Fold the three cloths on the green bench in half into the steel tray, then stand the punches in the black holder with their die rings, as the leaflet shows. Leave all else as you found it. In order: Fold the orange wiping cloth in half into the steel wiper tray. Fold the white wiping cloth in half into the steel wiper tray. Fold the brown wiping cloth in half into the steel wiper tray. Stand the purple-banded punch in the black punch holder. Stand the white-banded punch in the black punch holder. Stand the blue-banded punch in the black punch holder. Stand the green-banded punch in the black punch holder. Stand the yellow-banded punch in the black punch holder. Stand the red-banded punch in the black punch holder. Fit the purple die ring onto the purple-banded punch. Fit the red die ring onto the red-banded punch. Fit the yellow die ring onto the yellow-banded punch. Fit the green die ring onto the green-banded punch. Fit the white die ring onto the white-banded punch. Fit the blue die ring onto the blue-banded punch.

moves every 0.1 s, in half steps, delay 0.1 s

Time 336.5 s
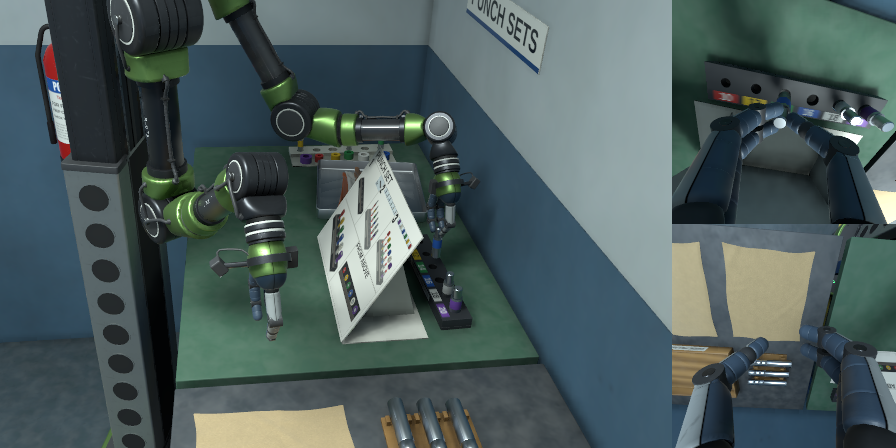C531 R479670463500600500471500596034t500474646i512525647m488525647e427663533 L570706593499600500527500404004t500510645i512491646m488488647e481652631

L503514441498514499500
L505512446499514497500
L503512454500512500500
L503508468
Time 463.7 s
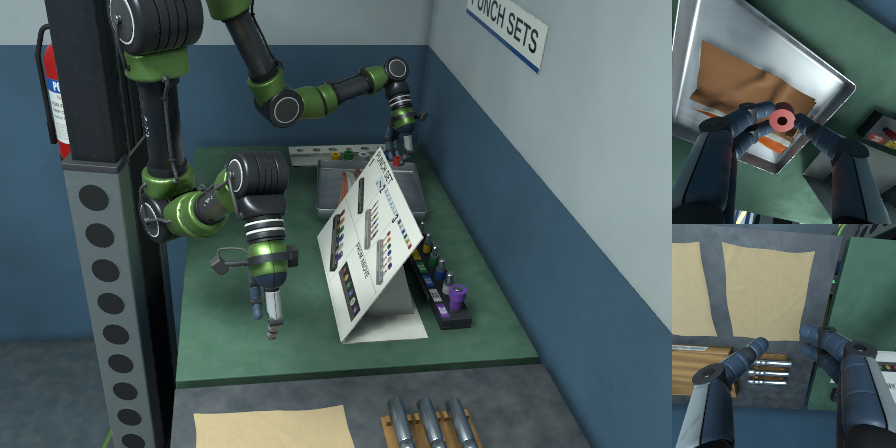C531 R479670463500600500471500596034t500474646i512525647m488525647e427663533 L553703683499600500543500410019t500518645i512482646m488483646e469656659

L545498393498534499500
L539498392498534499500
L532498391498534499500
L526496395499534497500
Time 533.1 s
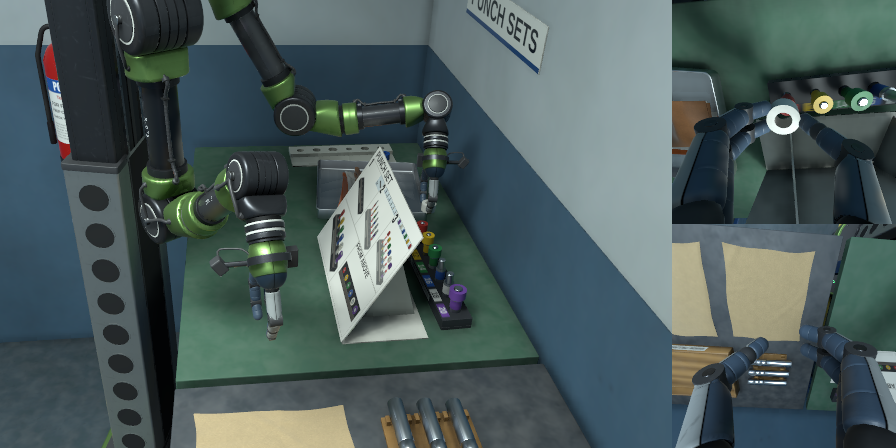C531 R479670463500600500471500596034t500474646i512525647m488525647e427663533 L566704621500600500497500400027t500523645i512478646m488479646e480653641

L508500399500514500500
L509500402500514500500
L508500403500514500500
L509500406498514499500
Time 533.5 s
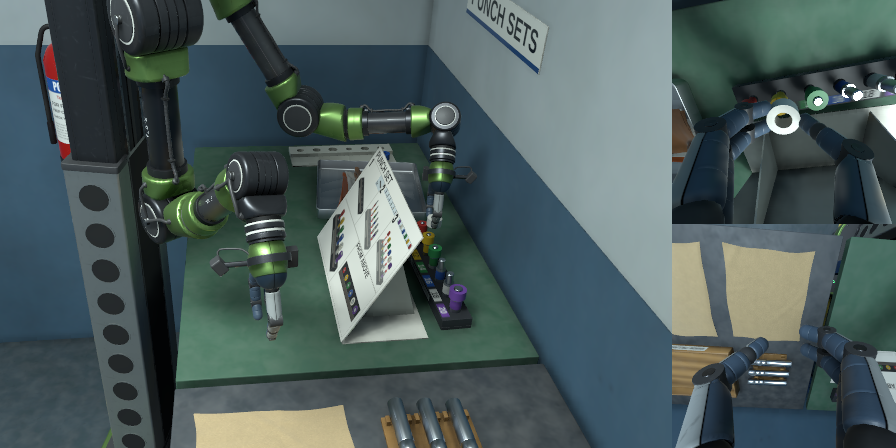C531 R479670463500600500471500596034t500474646i512525647m488525647e427663533 L568705604499600500490500401027t500523645i512478646m488479646e484650634

L510500409498512499500
L510500413498512499500
L508502417498512499500
L507502423498512499500
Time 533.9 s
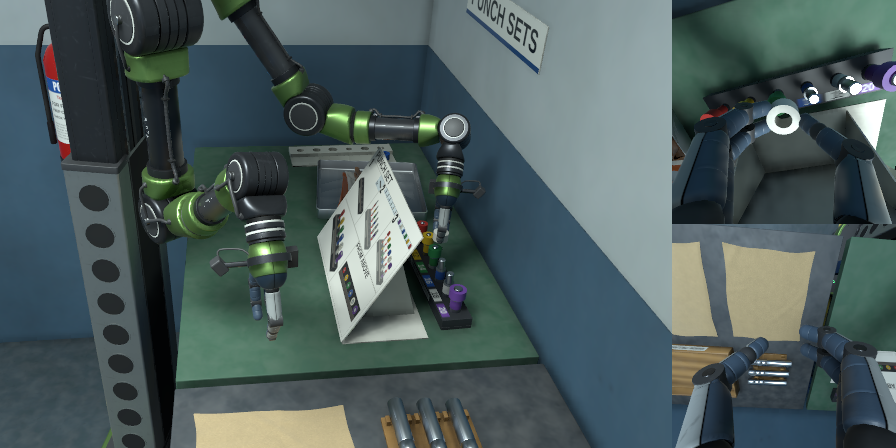C531 R479670463500600500471500596034t500474646i512525647m488525647e427663533 L570705589500600500483500402027t500523645i512478646m488479646e489646628

L507502428498512499500
L506504434500510500500
L506506438500510500500
L506508443500510500500
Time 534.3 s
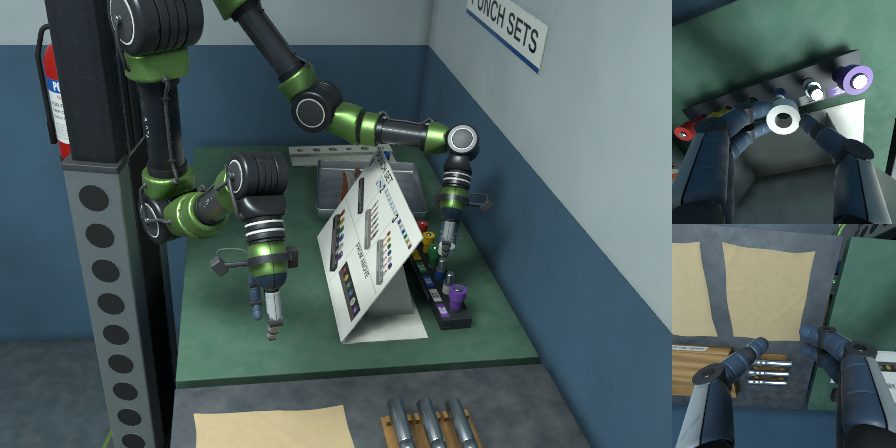C531 R479670463500600500471500596034t500474646i512525647m488525647e427663533 L572706577499600500476500403027t500523645i512478646m488479646e494641622

L505514449498510499500
L502518456498508499500
L501514471
L498508486
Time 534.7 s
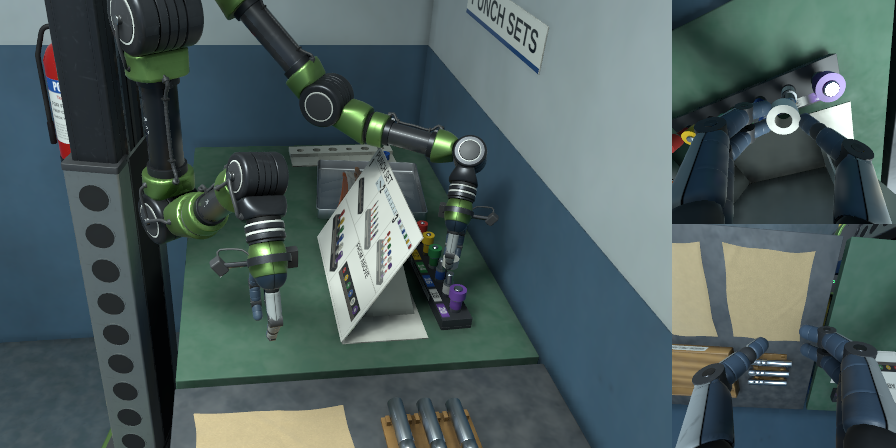C531 R479670462500600500471500596034t500474646i512525647m488525647e427663533 L573708568499600500471500404027t500523645i512478646m488479646e499635616

hold
L497498501
hold
hold
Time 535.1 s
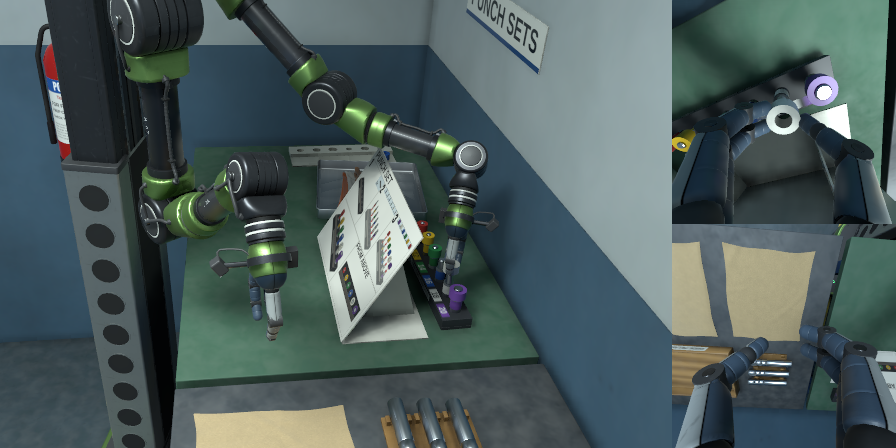C531 R479670463500600500471500596034t500474646i512525647m488525647e427663533 L573710566500600500470499405027t500523645i512478646m488479646e500634615

hold
hold
L498498504
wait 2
L497498505
L497500505
L499504506
L499506506
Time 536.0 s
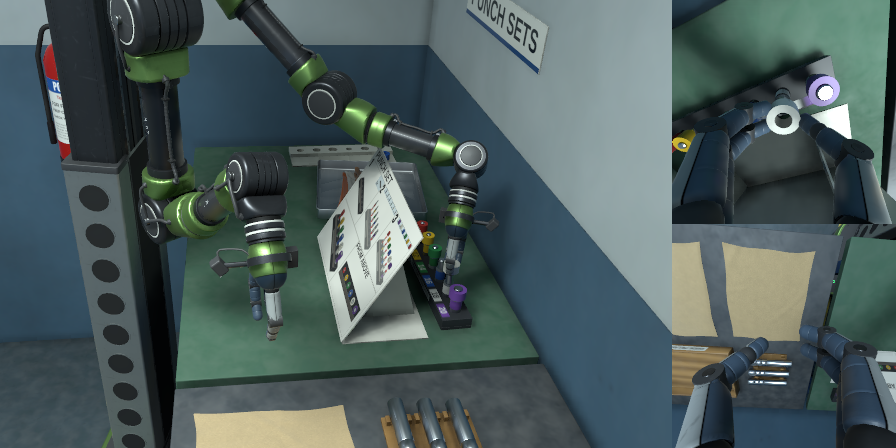C531 R479670462500600500471500596034t500474646i512525647m488525647e427663533 L573710566500600500470499405027t500523645i512478646m488479646e500634615

L499508506
L497508505
L496506503
L496506503
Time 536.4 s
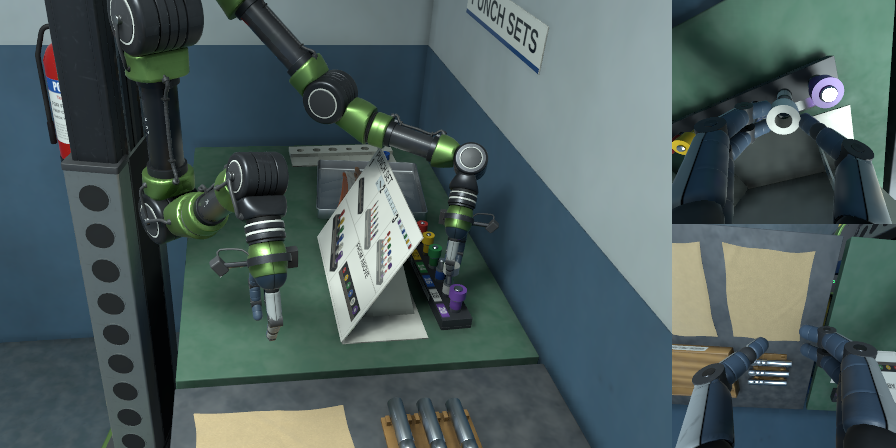C531 R479670462500600500471500596034t500474646i512525647m488525647e427663533 L573712567500600500470499405027t500523645i512478646m488479646e501633616

L497506501
L497506501
L497506501
L498504504
